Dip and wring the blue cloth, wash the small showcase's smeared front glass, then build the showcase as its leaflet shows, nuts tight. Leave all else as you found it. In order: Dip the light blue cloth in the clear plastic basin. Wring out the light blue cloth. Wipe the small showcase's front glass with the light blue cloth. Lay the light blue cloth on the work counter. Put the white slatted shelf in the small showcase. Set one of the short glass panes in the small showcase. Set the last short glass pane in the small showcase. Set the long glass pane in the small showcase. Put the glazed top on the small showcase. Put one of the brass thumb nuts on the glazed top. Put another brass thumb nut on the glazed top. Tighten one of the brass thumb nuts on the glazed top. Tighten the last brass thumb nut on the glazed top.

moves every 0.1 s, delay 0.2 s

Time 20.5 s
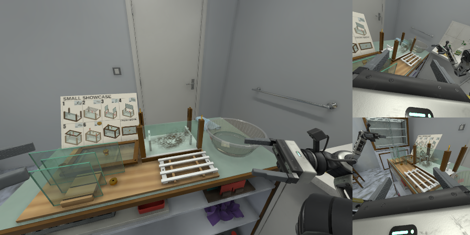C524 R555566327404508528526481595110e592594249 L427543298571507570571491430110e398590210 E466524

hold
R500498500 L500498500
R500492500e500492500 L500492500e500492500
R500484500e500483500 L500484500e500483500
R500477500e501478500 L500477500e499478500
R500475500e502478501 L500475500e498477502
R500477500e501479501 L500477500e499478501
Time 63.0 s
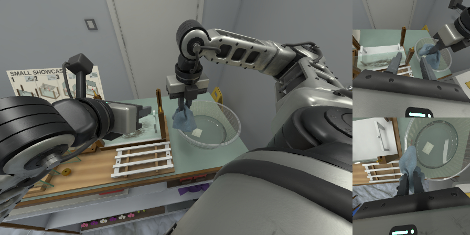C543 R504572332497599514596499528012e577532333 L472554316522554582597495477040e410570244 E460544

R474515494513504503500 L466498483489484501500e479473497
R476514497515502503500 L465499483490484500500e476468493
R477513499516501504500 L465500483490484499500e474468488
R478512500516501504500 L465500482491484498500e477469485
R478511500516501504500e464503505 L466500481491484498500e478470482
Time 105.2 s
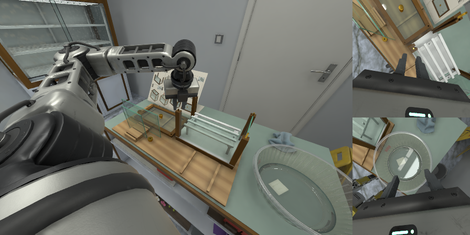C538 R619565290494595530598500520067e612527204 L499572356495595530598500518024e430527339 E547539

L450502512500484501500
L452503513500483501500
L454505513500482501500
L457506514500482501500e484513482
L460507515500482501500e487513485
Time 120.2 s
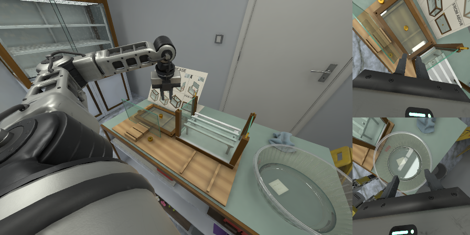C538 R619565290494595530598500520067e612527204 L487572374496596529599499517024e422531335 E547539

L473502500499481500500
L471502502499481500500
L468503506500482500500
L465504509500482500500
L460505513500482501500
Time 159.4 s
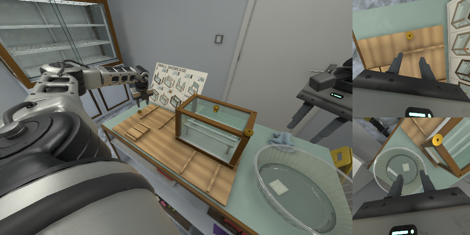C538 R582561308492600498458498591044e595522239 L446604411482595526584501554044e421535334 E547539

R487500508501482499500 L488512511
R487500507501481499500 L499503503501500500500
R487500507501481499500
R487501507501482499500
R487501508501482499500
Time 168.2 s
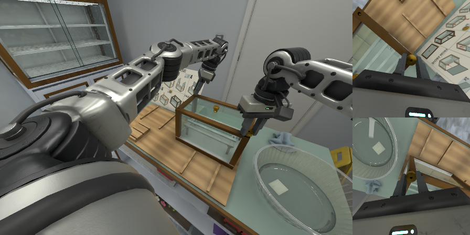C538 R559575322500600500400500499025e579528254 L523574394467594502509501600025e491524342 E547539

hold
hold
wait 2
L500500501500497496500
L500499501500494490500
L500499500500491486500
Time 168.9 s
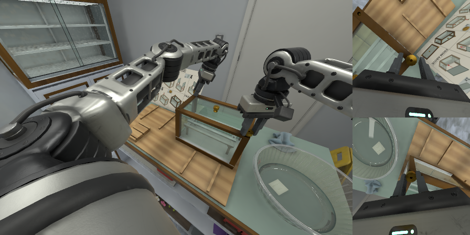C538 R559575322500600500400500499025e579528254 L523575394466594502509501600042e491524341 E547539

L501500500500490485500
L502501500501491485500
L503501500501491484500
L503501500501486487500
L501500500501479494500
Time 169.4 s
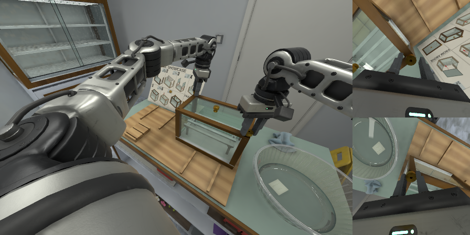C538 R559575322500600500400500499025e579528254 L524575394491600500492499600042e477523346 E547539

L501500500500481499500
L500500500500490500500
L500501500
hold
L500500500499500500460
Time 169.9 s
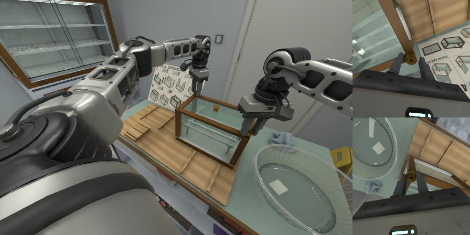C538 R559575322500600500400500499025e579528254 L524575394500600500467499594042e470523347 E547539

L500500500499500500460
L501500500500500500472
hold
hold
hold
hold
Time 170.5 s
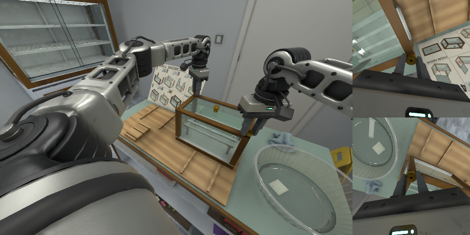C538 R559575322500600500400500499025e579528254 L524575394500600500467500594027e470523347 E547539

hold
L500501500
hold
hold
L501502500
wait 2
R500502500500522500500 L500502500500523500500e500496500
R500502500500545500500 L500502500500546500500
R500502500500554500500 L501502500500555500500
R500502500500555500500 L501502500500555500500
R500502500500555500500 L501502500500555500500
R500502500500555500500 L500502500500555501500
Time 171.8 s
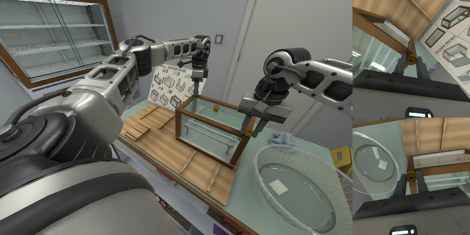C538 R559575322500600500418500557025e580528253 L524575394500600500529500596027e470523347 E547539

R500502500500555500500 L500501500500555501500
R500502500500555500500 L501501500499555500500
R500502500500555500500 L501501500499555500500
R500502500500555501500 L501501500500555500500
R500502500500555501500 L500501500500555500500
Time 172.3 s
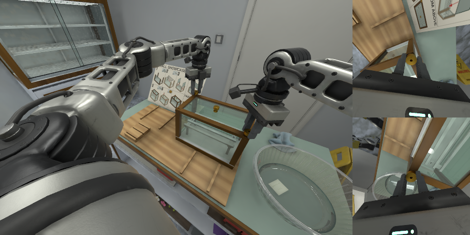C538 R559575322500600500505500600025e580527253 L524575394500600500597500526027e470524347 E547539

R500502500500555500500 L500501500500555501500
R500502500500555500500 L500501500500555501500
R500502501500555500500 L501501500500555500500
R500502501500556500500 L501501500499555500500
R500501501500556500500 L500501500499555501500
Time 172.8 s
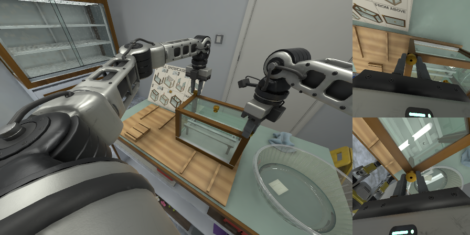C538 R559575322500600500587500549025e580527253 L524575394500600500572500431027e470525347 E547539

R500501501500555501500 L501501500500555500500
R500501501500555500500 L501501500500555500500e500498500
R500501501500555500500 L501501500500555500500
R500501501500555500500 L500501500499555500500
R501501501500555500500 L500501500499555500500
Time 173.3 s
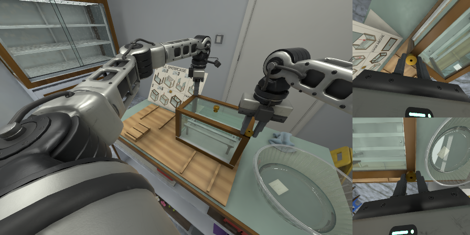C538 R559575322500600500587500452025e579526253 L524575394500600500479500402027e470525347 E547539

R501501501500556500500 L500501500500555500500
R501501500500556500500 L501501500500555501500
R501501500500555500500 L500501500499555501500
R501501500500555500500 L500501500499555500500
R501501500500555500500 L500501500500555500500
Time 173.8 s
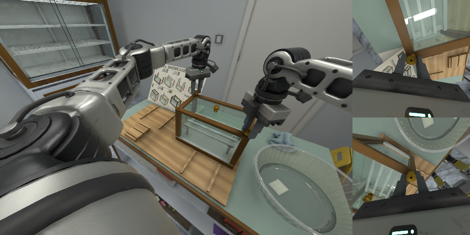C538 R559575322500600500504500400025e579525253 L524575394500600500406500467027e470525347 E547539

R501501500500554500500 L500501500500555500500
R501501500500551500513 L500501500500551501511
R501501500500532500500 L501501500500532501500
R500501500500512500500
L500500501
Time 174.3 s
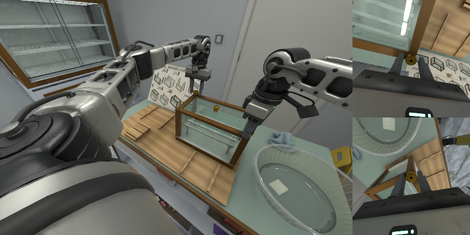C538 R559575322500600500421500439038e579524253 L524575394499600500419499558038e470526347 E547539

L499500500500500500500
R500500500 L500500500
hold
hold
hold
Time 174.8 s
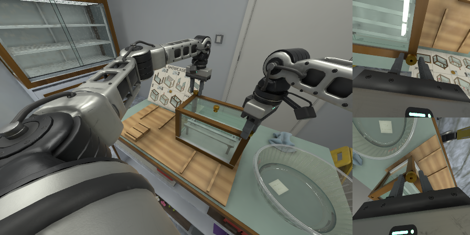C538 R559575322500600500418500442038e579524253 L524575394499600500421499562038e470526347 E547539

R500500500500477500500 L500500500500477500500e501497500
R500500500500454500500 L500500500500454499500
R500500500500445500500 L500500500500445499500
R500501500500445500500 L500501500500445500500
R500501500500445500500 L500501500500445500500
R500500500500445500500 L500500500500445500500
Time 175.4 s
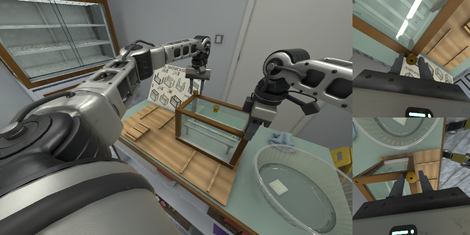C538 R559575322500600500459500409038e579524253 L524575394500600500401500513038e470526347 E547539

R500500500500445500500 L500500500500445500500
R500500500500445500500 L500500500500445500500e501497500
R500500500500444500500 L500500500501445500500
R500500500500444500500 L500500500501445500500
R500500500500445500500 L500500500500444500500
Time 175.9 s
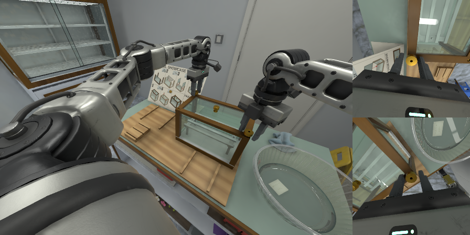C538 R559576322500600500557500418038e579525253 L524576394500600500437500422038e470526347 E547539

R500500500500445500500 L500500500500444500500
R500500500500445500500 L500500500500445500500
R500500500500445500500 L500500500500445500500
R500500500500445500500 L500500500500445500500
R500500500500445501500 L500500500501445500500e500495500
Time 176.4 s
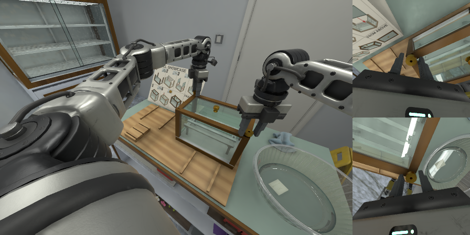C538 R559576322500600500600500507038e579526253 L524576394500600500535500406038e470525347 E547539

R500500500500445501500 L500500500501445500500
R500500500501444500500 L500499500500445500500
R500500500501444500500 L500500500500444500500
R500500500500445500500 L500501500500444500500
R500500500500445500500 L500500500501445500500
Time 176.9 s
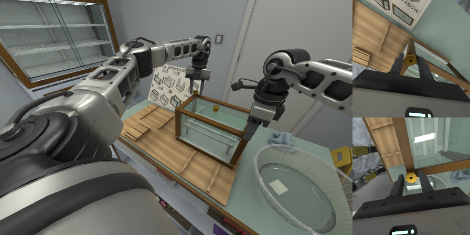C538 R559575322500600500546500589038e580527253 L524575394500600500598500481038e471524347 E547539

R500500500500445500500 L499500500501445500500
R500500500500445500500 L500500500500445500500
R500500500500445499500 L500500500500445500500
R500501500500444499500 L500500500500445500500
R500500500500444500500 L500500500500444500500
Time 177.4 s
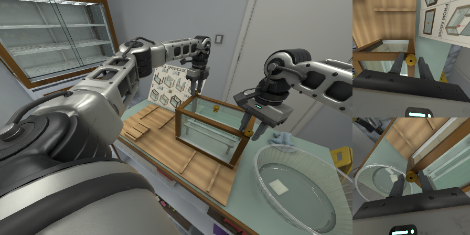C538 R559575322500600500448500585038e580527253 L524575394500600500567500574038e470524347 E547539

R500500500500445500500 L500500500500444500500
R500500500500449500500 L500500499500449500500e500494499
R500500500500468500500 L500500500500468500500
R500500500500488500500 L500499500500488500500
hold
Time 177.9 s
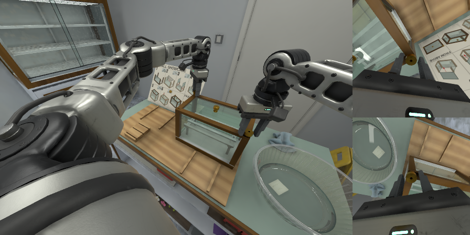C538 R559576322500600500400500501038e580527253 L524576394499600500473500596038e471523346 E547539

R500500500500500500462 L500500500500500500462
hold
hold
hold
hold
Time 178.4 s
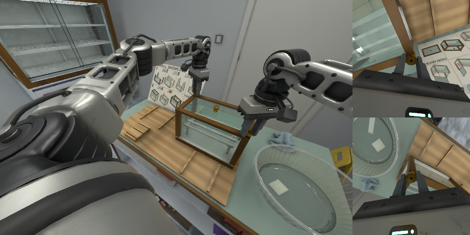C538 R559575322500600500400500490026e580527253 L524575394499600500462500593027e471522346 E547539

hold
R500500500500523500500 L500500500500523500500
R500500500500546500500 L500500500500546500500
R500500500500555500500 L500500500500555500500
R500500500500555500500 L500500500500555500500
R500500500500555500500 L500500500500555500500
R500500500500555500500 L500500500500555500500
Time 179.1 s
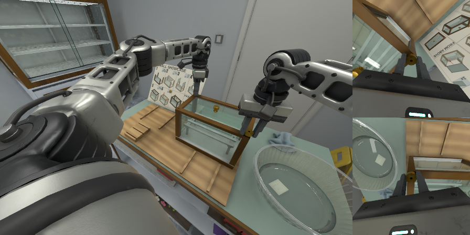C538 R559576322500600500409500543026e580527253 L524575394499600500515500599027e470523346 E547539

R500500500500556500500 L500500501499555500500
R500500500500556500500 L500500501499556500500
R500500500500555501500 L500500501500556500500
R500500500500555501500 L500500501500555500500
R501499500500555500500 L500500501500555500500
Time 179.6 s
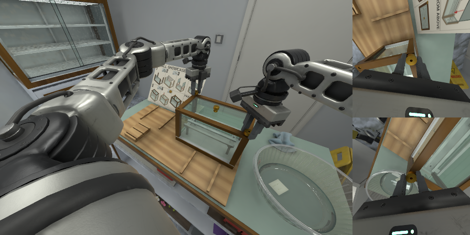C538 R559576322500600500490500599026e580527253 L524575394500600500592500538027e470524347 E547539

R501499500500555500500 L500500501500555500500
R500499500500556500500 L501500501500555500500
R500499500500556500500 L501500501500555500500
R500499500500555501500 L501500501500556500500
R500499500500555501500 L501500501500556500500
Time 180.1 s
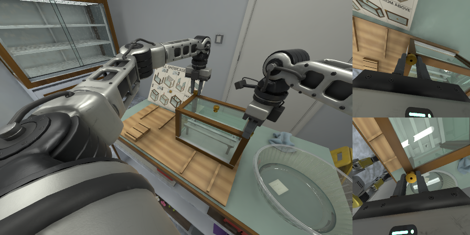C538 R559576322500600500580500560025e579526253 L524575394499600500581500441027e470525347 E547539

R500499500500556500500 L501500501500555500500e501498500
R500499500500556500500 L501500500500555499500
R500499500500555501500 L501500500500555499500
R500499500500555500500 L501500500499555500500
R500499500500555500500 L501500500499556500500
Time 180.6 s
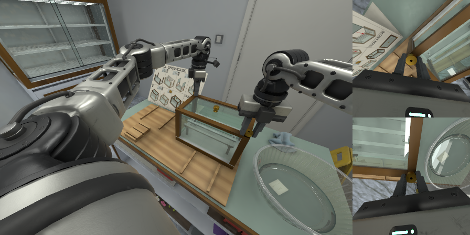C538 R559576322500600500593500462025e579525253 L524576394499600500491500400027e470525347 E547539

R500499500500555501500 L501500500500556500500
R500499500500556500500e500501500 L501499500500555500500
R500499500500556500500 L501499500499555500500
R500499500500555500500 L501499500500555500500
R500499500500555500500 L501499500500556500500
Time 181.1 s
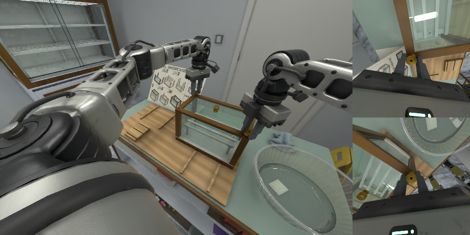C538 R559576322500600500516500401025e579525253 L524576394500600500410500456027e470526347 E547539

R500499500500555500500 L500499500500556500500
R500499500500552500513 L500499500500552500511
R500499500500533500500 L500500500500532500500
R500501500500512500500 L500500500500512500500
L500501500
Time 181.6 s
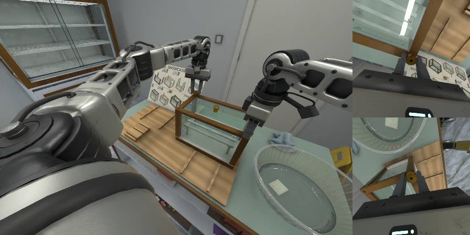C538 R559576322500600500425500434038e579524253 L524576394500600500415500553031e470527347 E547539

hold
hold
hold
R500500500500477500500 L500500500500477500500e501496500
R500500500500454500500 L500500500500454500500
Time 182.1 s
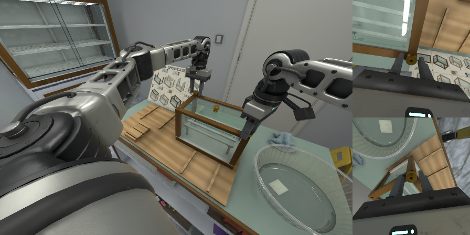C538 R559576322500600500418500442038e579524253 L524576394500600500421500562038e470527347 E547539

R500500500500445500500 L500499500500445500500
R500500500500445500500 L500500500500445500500
R500500500500445500500 L500501500500445500500
R500500500500445500500 L500501500500445500500
R500500500500445500500 L500500500500444500500
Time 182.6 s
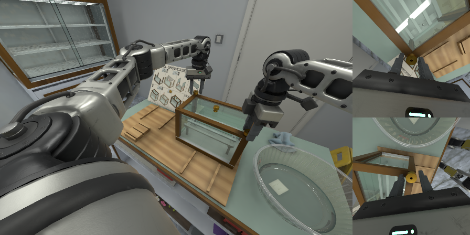C538 R559576322500600500489500401038e579524253 L524576394500600500402500482038e470526347 E547539

R500500500500445500500 L500500500500444500500
R500500500500445500500 L500500499500445500500
R500500500501444500500 L500500500500445500500e499497499
R500500500501444500500 L500500500501445500500
R501500500500445500500 L500499500501445500500
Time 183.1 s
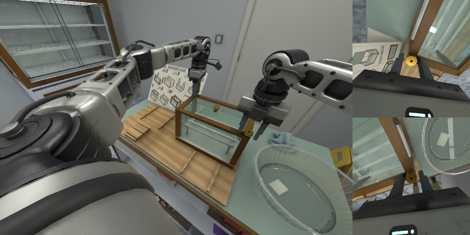C538 R559576322500600500579500439038e579525253 L524576394500600500465500407038e470526347 E547539

R500500500500445500500 L500500500500445500500
R500500500500445500500 L500500501500444500500
R500500500500445500500 L500500500500444500500
R500500500500445500500 L500500500501445500500
R500500500500445500500 L500500500501445500500
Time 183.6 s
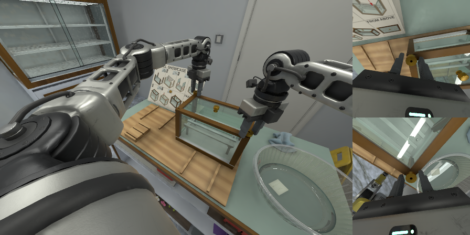C538 R559576322500600500593500536038e580526253 L524576394500600500562500422038e471525347 E547539

R500500500500444500500 L500500500500445500500e500496499
R500500500500444500500 L500500500500445500500
R500500500500445500500 L500499500500445500500
R500500500500445500500 L500500500500445500500
R500500500500445500500 L500500500501444500500
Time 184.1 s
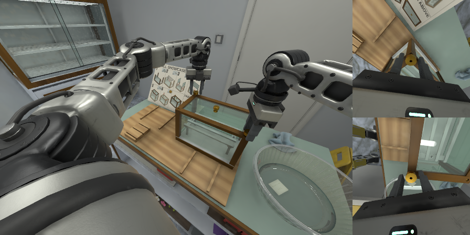C538 R559576322500600500517500599038e579527253 L524576394499600500599501512038e470524347 E547539

R500500500500445500500 L500500500501444500500
R500500500500445500500 L500500500500445500500
R500500500500445500500 L500500500500445500500
R500500500500444500500 L500500499500445500500
R500500500500444500500 L500500500500445500500
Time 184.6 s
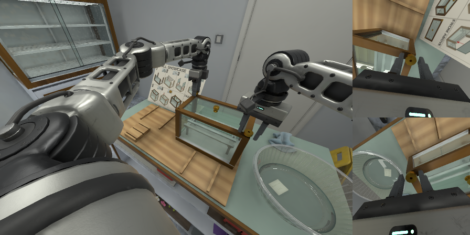C538 R559576322500600500424500565038e579527253 L524576394500600500541500591038e470524347 E547539

R500500500500449500500 L500500500500448500500e501496499
R500500500500468500500 L500500500500467500500
R500500500500488500500
hold
R500500500500500500462 L500501500500500500462
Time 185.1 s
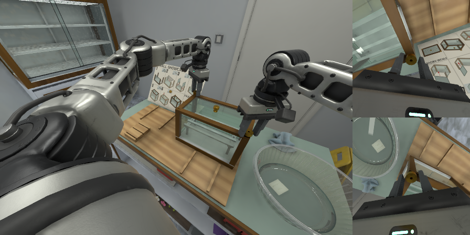C538 R559576322500600500400500491038e579527253 L524576394499600500462500593038e471523346 E547539

hold
hold
L500500500
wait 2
R500500500500523500500 L500500500500523500500
R500500500500546500500 L500500500500546500500
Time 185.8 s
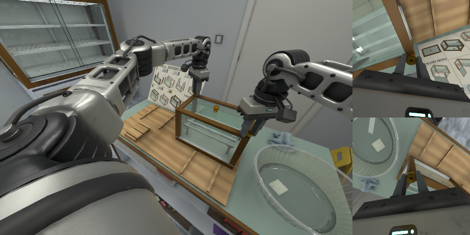C538 R559576322500600500400500490025e580528253 L524576394499600500462500592026e471523346 E547539

R500500500500555500500 L500500500500555500500
R500500500500555500500 L500500500500555500500
R500500500500555500500 L500500500500555500500
R500500500500555500500 L500500500499555500500
R500499500500556500500 L500500501499556500500
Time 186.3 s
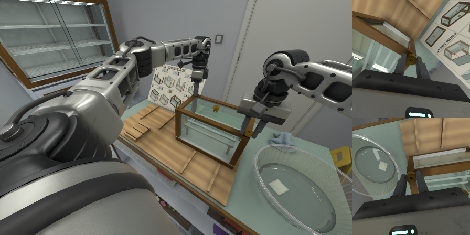C538 R559576322500600500420500560025e580527253 L524576394500600500534500594026e470524347 E547539

R500499500500556500500 L500500501500556500500
R500499500500555500500 L500500501501555500500
R500499500500555500500 L500500501500555500500
R500499500500555500500 L500500501500555500500
R500499500500556500500 L500500501500555500500e500496499
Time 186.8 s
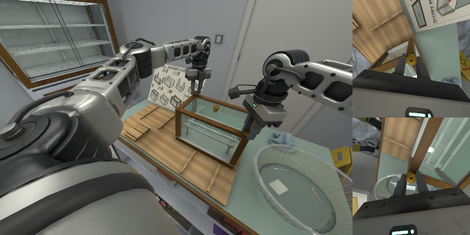C538 R559576322500600500510500599025e579526253 L524576394500600500598500519026e470525347 E547539

R500499500500556500500 L501500501500556500500
R500499500500555500500 L501500501500556500500
R500499500500555501500 L501500501500555499500
R500499500500555501500 L501500501500555499500
R500499500500555500500 L501500501500556500500
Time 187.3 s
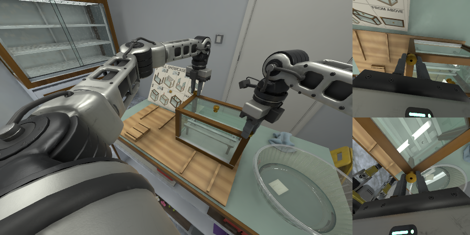C538 R559576322500600500590500543025e579526253 L524576394499600500567500426026e471524347 E547539

R500499500500556500500e500501500 L501500500500556500500
R500499500500556500500 L501500500500555500500
R500499500500555500500 L501500500500555500500
R500499500500555500500 L501500500499555500500
R500499500500556500500 L501500500499556500500
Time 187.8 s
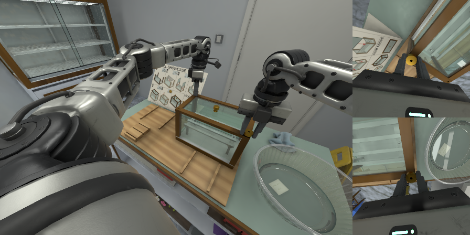C538 R559576322500600500583500444025e580526253 L524576394499600500471500404026e470525347 E547539

R500499500500556500500 L501500500500556500500
R500499500500555500500 L501500500500555500500
R500499500500555500500 L501499500499555500500
R500499500500555500500 L501499500499556500500
R500499500500555500500 L500499500500556500500
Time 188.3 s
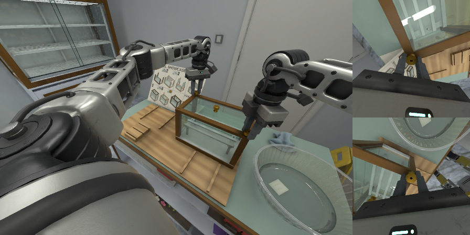C538 R559576322500600500496500400025e579524253 L524576394499600500403500475026e470526347 E547539

R500499500500552500513 L500499500500552500513
R500499500500533500500 L500500500500532500500
R500500500500512500500 L500500500500512500500
hold
hold
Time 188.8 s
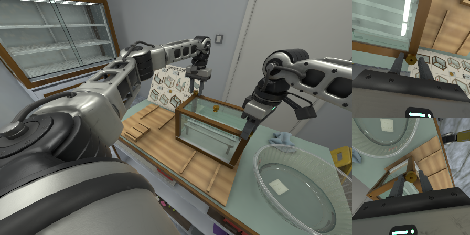C538 R559575322500600500419500441038e579523253 L524576394500600500420500560038e470527347 E547539

hold
hold
R500501500500477500500 L500500500500477500500e501496500
R500500500500454500500 L500500500500454500500
R501500499500445500500 L500500500500445500500
R500500500500445500500 L500501499500445500500
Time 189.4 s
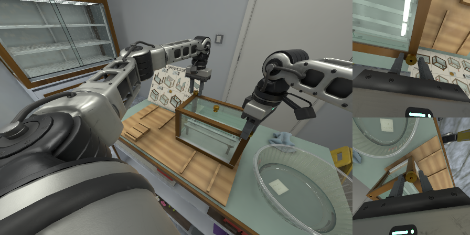C538 R559576322500600500427500432038e579524253 L524576394499600500414499551039e470526347 E547539

R500500500500445500500 L500500500500445500500
R500500500500445500500 L500500500501445500500
R500500500500445500500 L500500500501444500500
R500500500500445500500 L500500500500444500500
R500500500500445500500 L500500500500445499500
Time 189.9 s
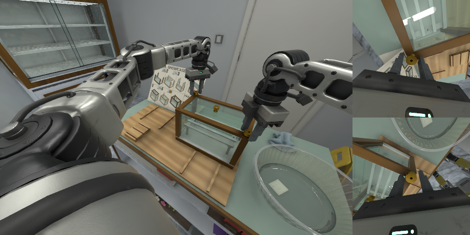C538 R559576322500600500520500402038e579525253 L524576394499600500412499453039e470526347 E547539

R500500500500445500500 L500500500501445500500e500496500
R500500500500444500500 L500500500501445500500
R500500500500444500500 L500499500500445500500
R500500500500445500500 L500500500500445499500
R500500500500445500500 L500500500500444500500
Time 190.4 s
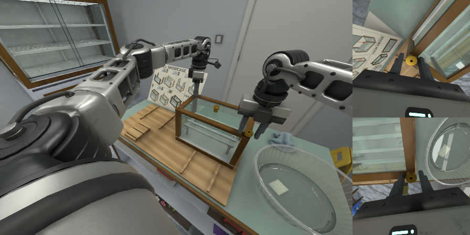C538 R559576322500600500594500466038e579526253 L524576394499600500495500400039e470525347 E547539

R500500500500445500500 L500500500500444500500
R500500500500445500500 L500500500501445500500
R500500500500445500500 L500500500501445500500
R500500500500444500500 L500500500500445500500
R500500500500444500500 L500500500500445500500
